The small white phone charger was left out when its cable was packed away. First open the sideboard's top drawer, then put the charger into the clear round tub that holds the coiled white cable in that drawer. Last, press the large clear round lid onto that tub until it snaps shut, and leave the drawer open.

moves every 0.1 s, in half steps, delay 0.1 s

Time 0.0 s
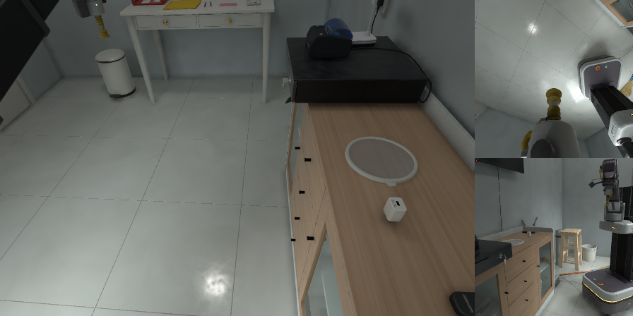C543 R409557435500600500565500424040e406516411

hold
R508506499502502498500
R522516498503504492500
R544532495504506483500
R562544493507508477500
R577556489509512473500
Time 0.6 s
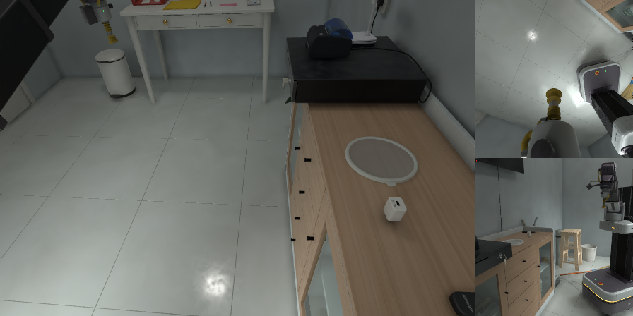C543 R414561435508600502563497422040e407519410

R587564488511514469500
R591566490510514467500
R593568490510512465500
R591566490510512465500
R591568488512514464500
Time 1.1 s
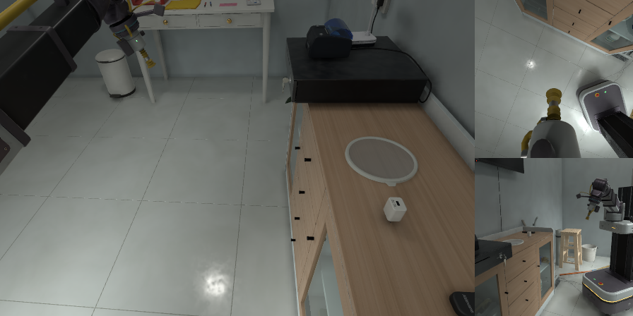C543 R437577432536593509552488415040e415535404

R591566488512514466500
R591566488512514466500
R591566490510514467500
R591566490510514465500
R591566490510514465500
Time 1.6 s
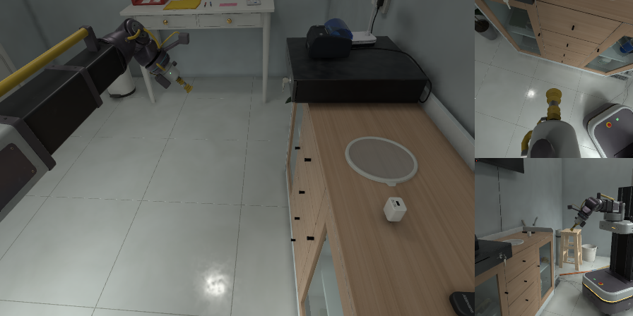C543 R460594429562577511536484408040e423556400

R589568490512512466500
R591568490512512466500
R591568490510514467500
R591566490510514467500
R591566490510514467500
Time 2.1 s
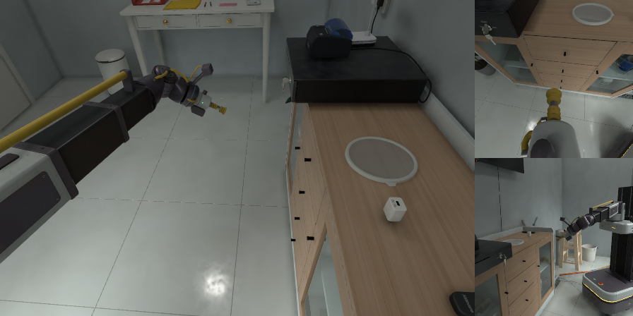C543 R484612427584554509520485403040e434581399

R591566488512514466500
R591568490512514464500
R593568488510514465500
R591566490510514467500
R591566490510514467500
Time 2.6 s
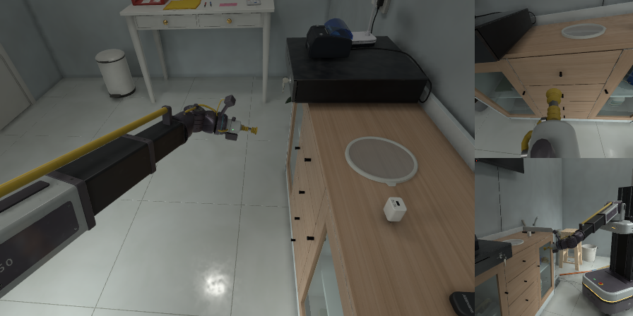C543 R507629424596526502504490401040e449607401

R591566490510514467500
R595560489511512471500
R601550489509508477500
R603536488504506485500
R600522491501504492460
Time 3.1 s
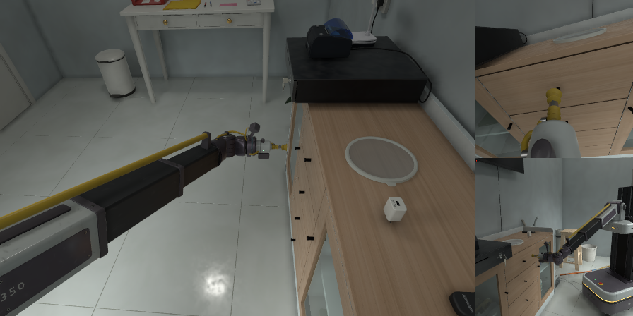C543 R532644422600502493493500400040e470632404

R586512492
R562506495500500500500
R540502498
R532500496
R520500498
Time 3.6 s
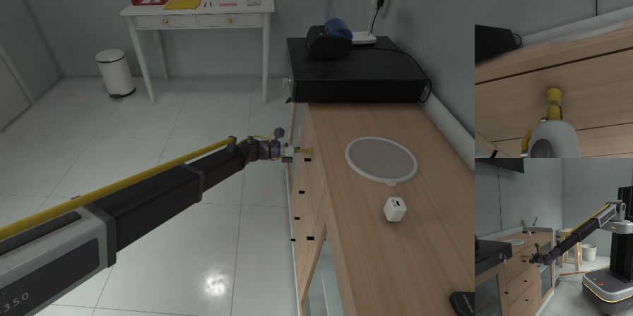C543 R549646420600500492492500400000e487637405

R508500499
hold
hold
R492500501
R478500502
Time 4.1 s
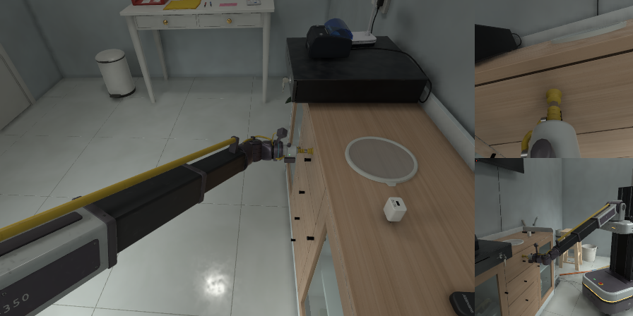C543 R550646420600500492492500400000e489637404

R452500505
R426500504
R400500507
R386500509
R381500511
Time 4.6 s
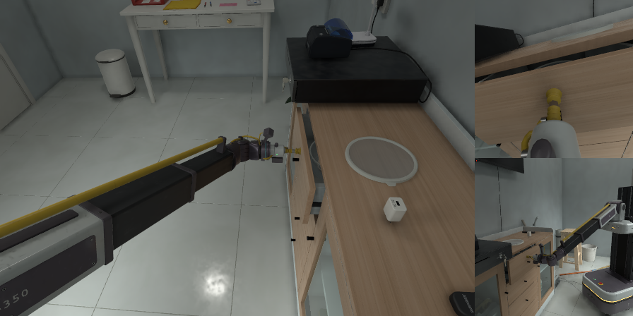C543 R537646421600500492492500400000e480637404

R381498511
R383498511
R383498511
R383498511
R383498513
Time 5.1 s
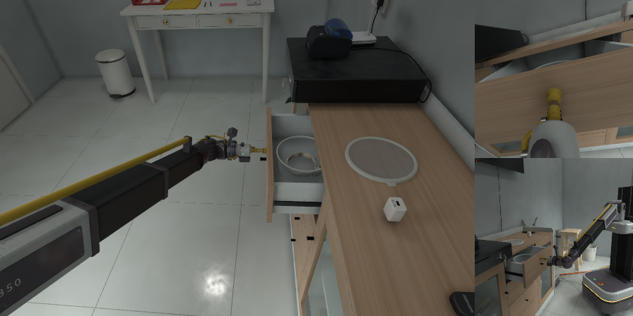C543 R510646423600500492492500400000e455637405

R384498511
R386498511
R398498509
R413498510
R430498508
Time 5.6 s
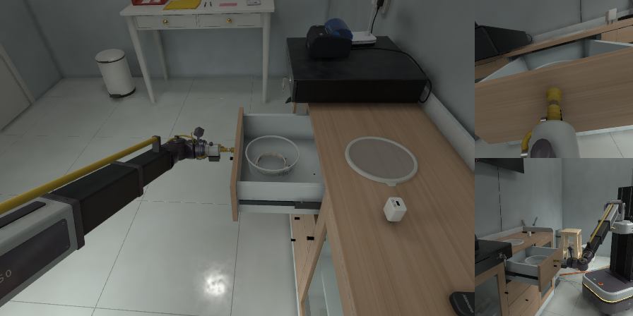C543 R486646425600500492492500400000e433636406

R449498508
R468498506
hold
hold
hold
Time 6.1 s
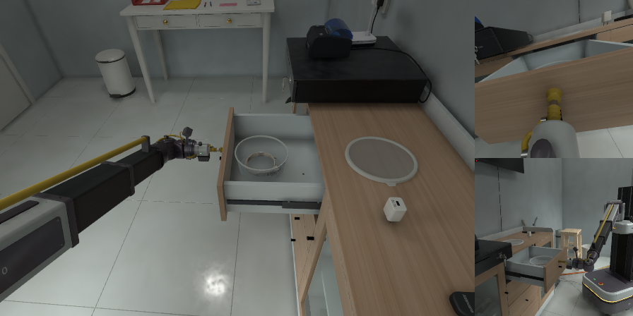C543 R479646425600500492492500400000e425636407

R488498503500500500530
hold
hold
hold
hold
hold
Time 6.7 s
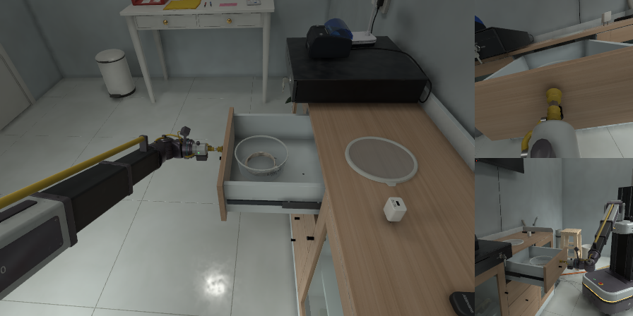C543 R477646426600500492492500400040e424636407

R496496498
R486486500500500502500
R478464500501500510500
R480438502502500520500
R488420501503500530500
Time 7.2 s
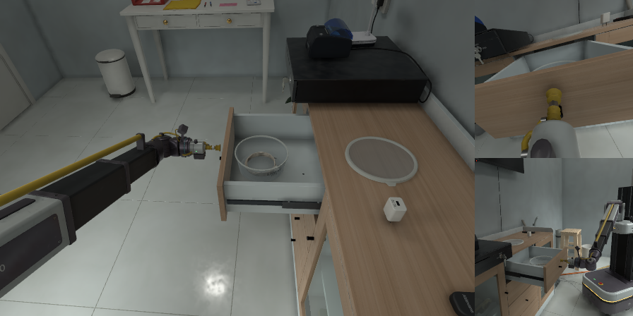C543 R475643426600503492492500400040e422632407

R496414500502498536500
R506416497502498538500
R517420490502500538500
R532428478504500540500
R548438462504500540500
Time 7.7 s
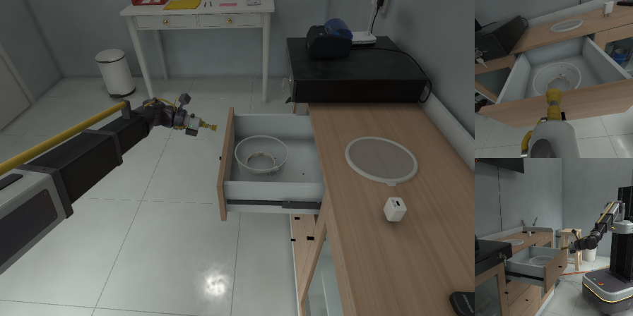C543 R475623425594532493493500400040e424602405

R564456446502500538500
R579476437502500532500
R587486430503500530500
R588490426503500528500
R588492426501500528500
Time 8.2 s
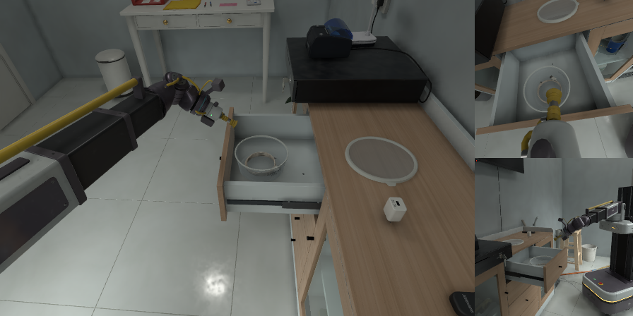C543 R491613412580560494493500400040e444581392

R587494428501500528500
R588494426503500528500
R586494426503500528500
R587492428501500528500
R589492428501500528500
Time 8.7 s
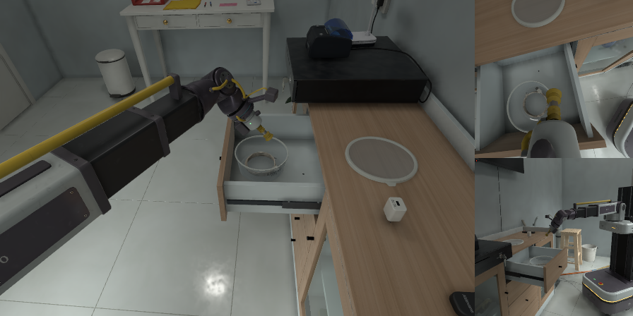C543 R514611393562578496493500400040e470572374

R587494428501502528500
R586494426503502528500
R589494428503500528500
R588494426501500528500
R589492428501500528500
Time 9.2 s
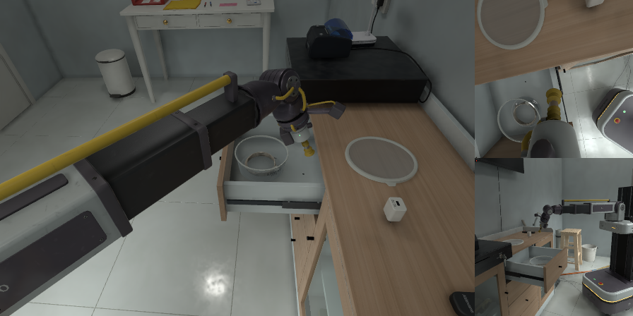C543 R536609375541591497492500400040e498565359

R588492426501500528500
R588494426503500528500
R588494426503500528500
R587494428501500528500
R581494435501500526500
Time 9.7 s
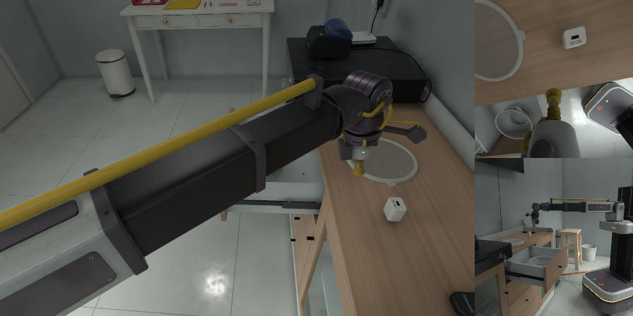C543 R559607356517599499493501400040e529561343

R568496444500500522500
R548496458502500514500
R528496477501500508500
R513498489
hold
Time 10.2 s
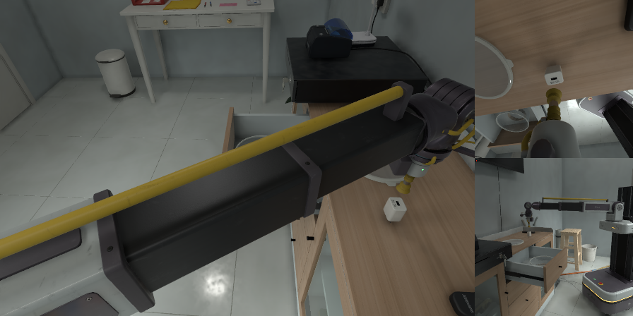C543 R574606343500600500493501400040e551559332

hold
hold
R500514502500500500460
R500530502
R500546504
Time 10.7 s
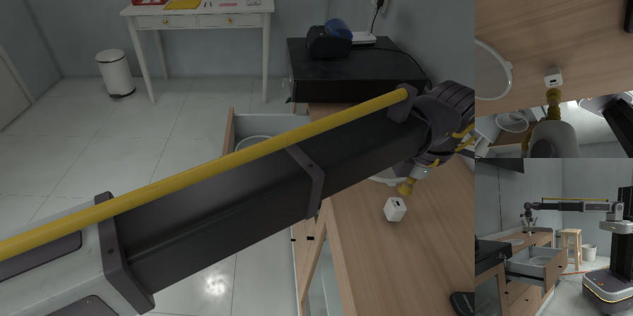C543 R574608343500600500493500400040e552560332

R500552502
R500546502
R500532500
R500516500
R500506500
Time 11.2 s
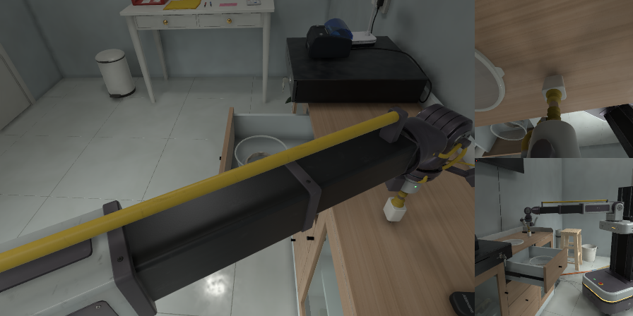C543 R574618344500600500493500400000e552569333

R500496500
R500484500
R500464500
R500452500
R500456500
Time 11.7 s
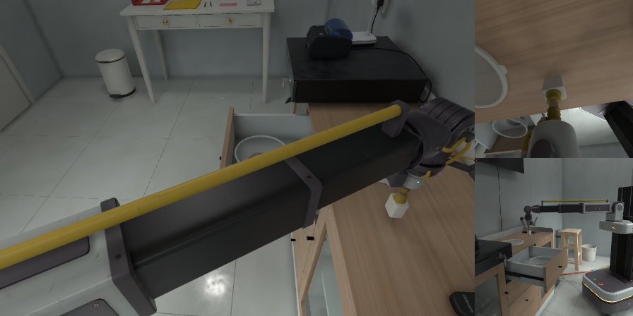C543 R574613344500600500493500400000e552566333

R500466500
R500482500
hold
hold
hold
R489500511
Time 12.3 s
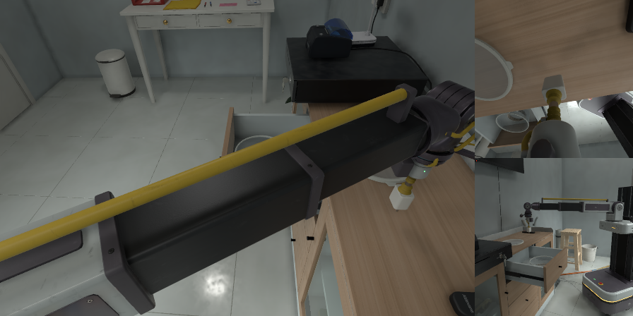C543 R574607344500600500493500400000e552560333

R477500527
R461502549
R449502566
R438502577
R431502584
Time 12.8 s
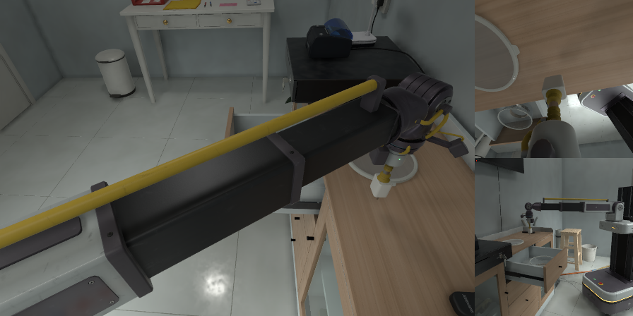C543 R566608354500600500493500400000e545561340

R429504586
R429504588
R429502588
R429502588
R429502588
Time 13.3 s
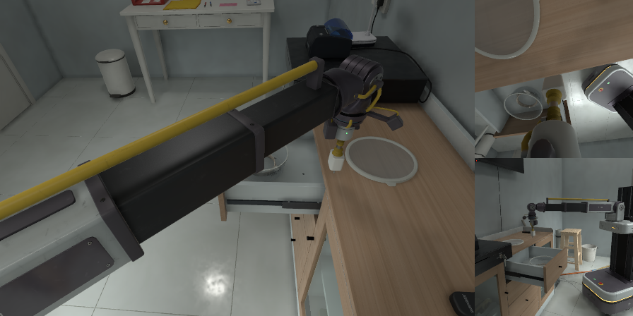C543 R546609379500600500493500400000e526561363

R431504586
R429504586
R429502586
R431502586
R429504588
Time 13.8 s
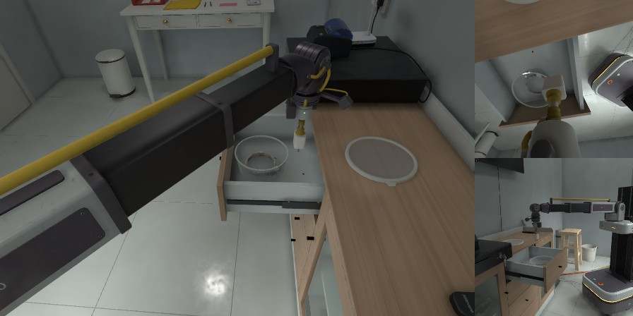C543 R530609399500600500493500400000e514562378

R431508588
R431516586
R438538577
R447560566
R463578546
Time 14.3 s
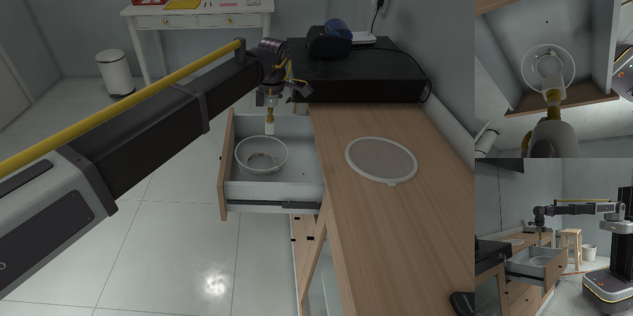C543 R513615420500600500493500400000e499566398

R479584527
R491570511
R496550504
R500524498
R500508498
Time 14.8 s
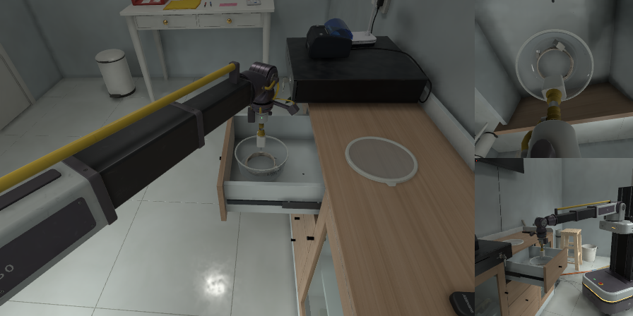C543 R509632425500600500493500400000e494581404

hold
hold
hold
R500512500
R500530500
R500556500
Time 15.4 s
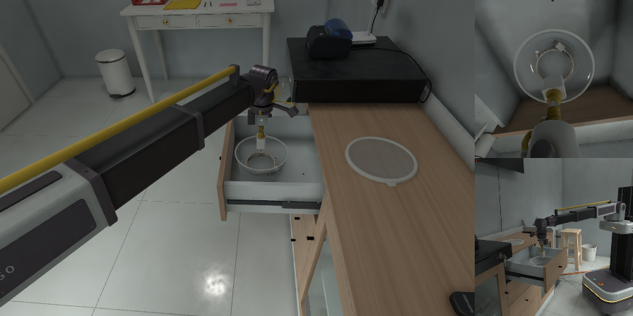C543 R509634425500600500493500400000e494583404

R500572500
R498570498
R498560498
R500540500
R500528500
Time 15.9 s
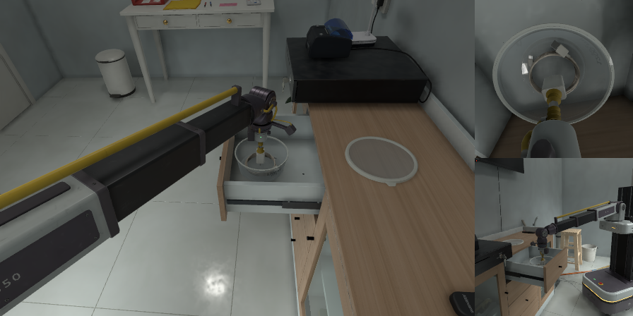C543 R508651425500600500493500400000e494598404

R500512500
hold
hold
R500504500498500500530
hold
hold
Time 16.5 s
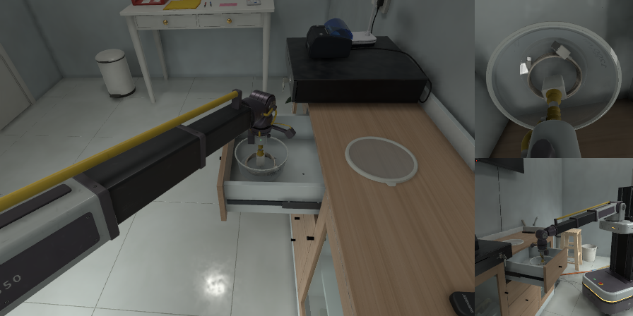C543 R508652425500600500493500400000e494599404

hold
hold
hold
R500492500
R500476500
R500450500
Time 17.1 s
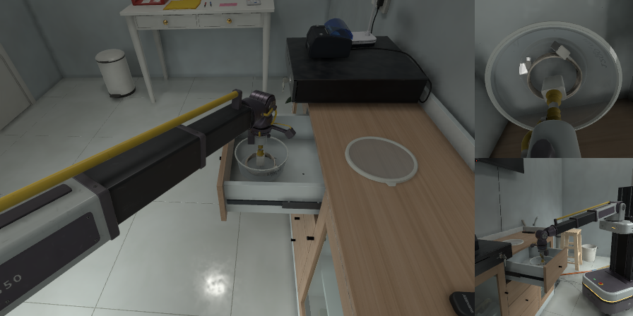C543 R508652425500600500493500400040e494599405

R500420500
R504400498
R509388495
R529396489
R554408478
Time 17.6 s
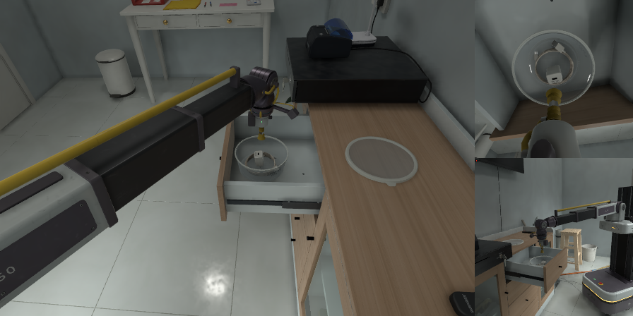C543 R510629424500600500493500400040e496577403

R581434467
R598464461
R606488458
R610498456
R608502456
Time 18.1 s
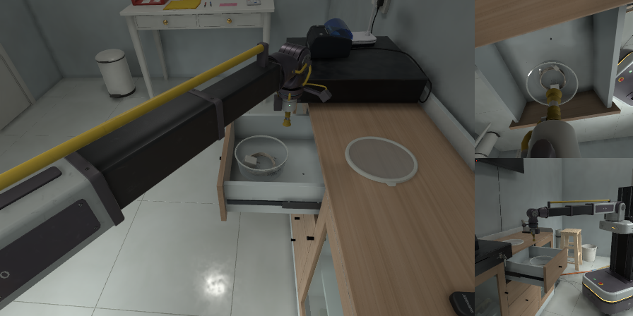C543 R529617416500600500493500400040e513569397

R610502456
R610502456
R612502455
R610502456
R608502456
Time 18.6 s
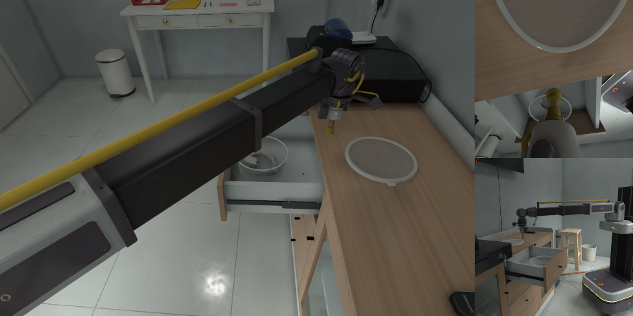C543 R557617405500600500493500400040e539569388

R606502456
R600502459
R587500466
R564500475
R537500486
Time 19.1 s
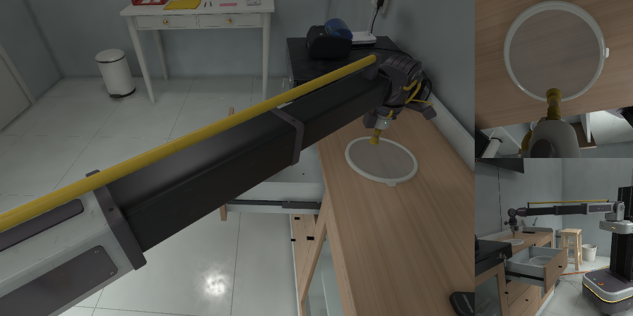C543 R583618395500600500493500400040e563569380

hold
R502500498
hold
R500500500
R500502502500500500460
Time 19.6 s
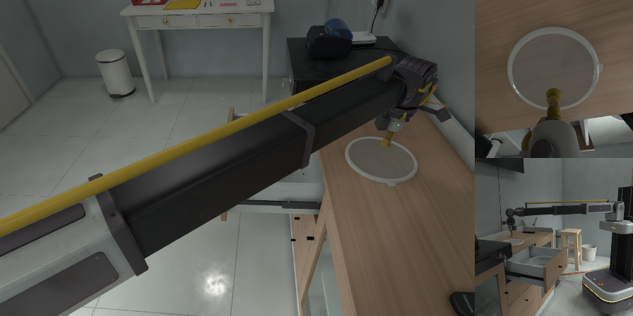C543 R588618393500600500493500400040e567570378

R500514500
R500530500
R502546500
R502552500
R502544500
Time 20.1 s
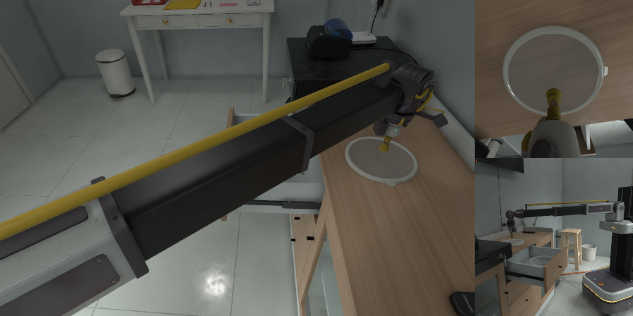C543 R588623393500600500493500400040e567574378

R500530500
R500514500
hold
R500496500
R500484500
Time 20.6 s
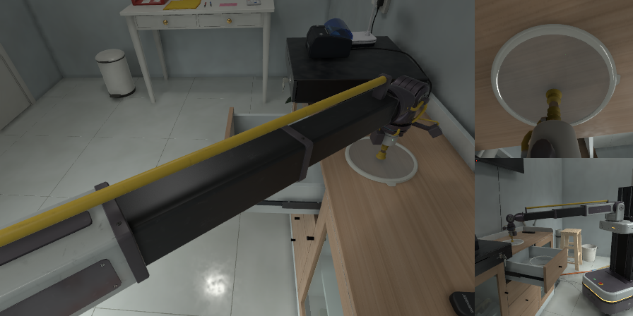C543 R588629393500600500493500400000e568580378

R500464500
R500450500
R500456500
R500468500
R500484500
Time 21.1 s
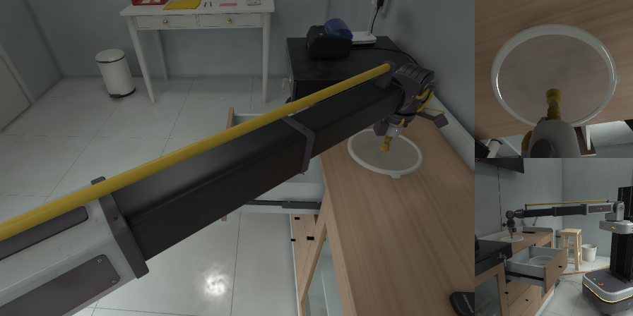C543 R588621393500600500493500400000e568573378

R500492500
hold
hold
R485500506
R465500514
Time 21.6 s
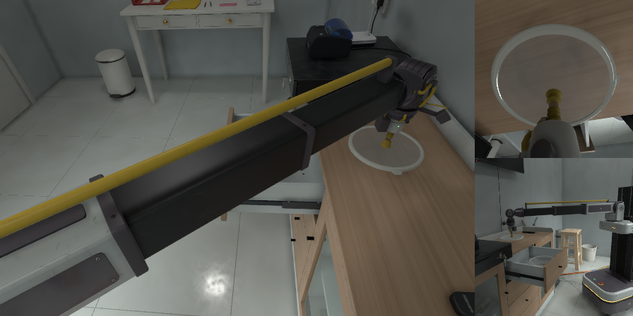C543 R588619393500600500493500400000e568571378

R438502525
R419502533
R402502539
R394502542
R392502544
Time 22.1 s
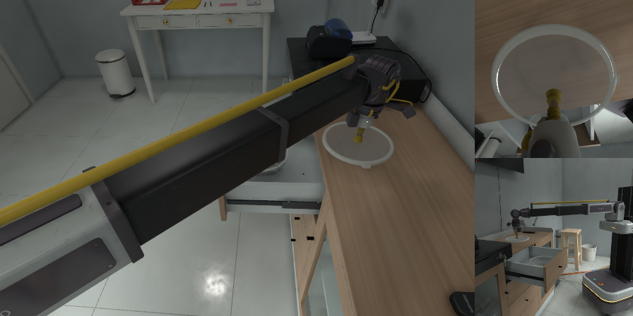C543 R569620400500600499493499400000e552571384

R392502544
R392502544
R392502544
R394502544
R394504544
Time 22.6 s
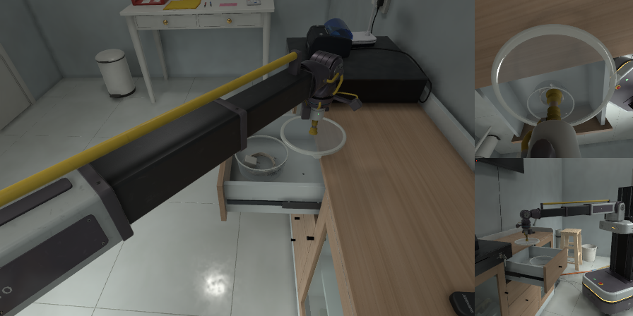C543 R542620411500600499493499400000e527571393

R392504544
R394508544
R400528541
R413552536
R440576523
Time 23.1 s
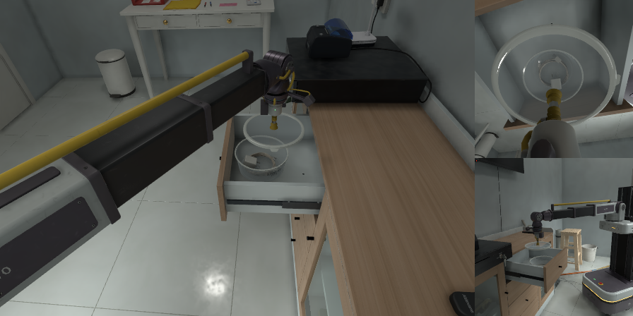C543 R515624422500600499493499400000e502574402

R467586512
R488574503
R496552502
R500524500
R502510500
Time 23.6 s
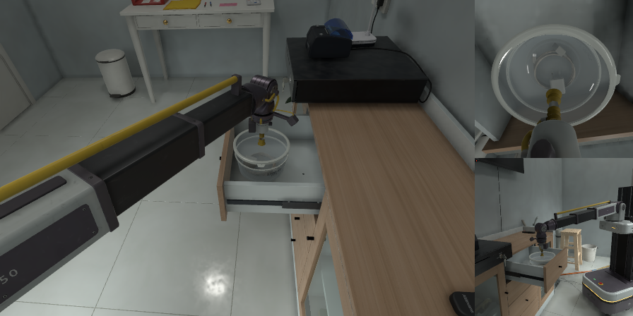C543 R509641425500600500493500400000e495589404

hold
R500500500
hold
R500506500
R500520500
R500530500
R500530500
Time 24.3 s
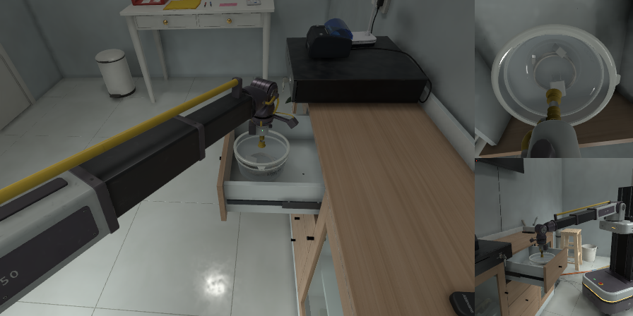C543 R509643424500600500493500400000e495592404

R500526500
R500524500
R500522500
R500530500
R500538500
